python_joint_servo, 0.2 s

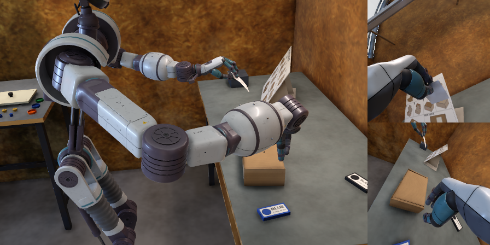R joints 82 56 -76 90 103 -58 -43, 715 -257 184, -1 0 -100, 36 93 -1, 26, tips 21 35 153, 30 81 154, 6 81 154. L joints 7 64 -15 124 141 35 -81, 654 365 249, 82 -6 -57, -57 -3 -82, 0, tips 22 -48 153, 33 -65 155, 9 -68 154. Torso joints 541. Base. Camera 344 -1396 946, 2 88 -47, 100 -6 -7
right.servo_j([1.434, 0.971, -1.320, 1.578, 1.792, -1.020, -0.744])
right.gripper.move(0.026)
right.move_thumb(0.021, 0.035, 0.153)
right.move_index(0.030, 0.081, 0.154)
right.move_middle(0.006, 0.081, 0.154)
left.servo_j([0.113, 1.116, -0.255, 2.172, 2.456, 0.614, -1.412])
left.gripper.move(0.000)
left.move_thumb(0.022, -0.048, 0.153)
left.move_index(0.033, -0.065, 0.155)
left.move_middle(0.009, -0.068, 0.154)
torso.move(0.541)
base.move(0.000, 0.000, 0.000)

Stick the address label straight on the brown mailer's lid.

right.servo_j([1.434, 0.972, -1.319, 1.580, 1.793, -1.019, -0.744])
right.move_thumb(0.022, 0.035, 0.153)
left.servo_j([0.253, 1.038, -0.408, 2.216, 2.504, 0.712, -1.541])
left.move_thumb(0.023, -0.051, 0.152)
left.move_index(0.033, -0.064, 0.154)
left.move_middle(0.009, -0.066, 0.153)
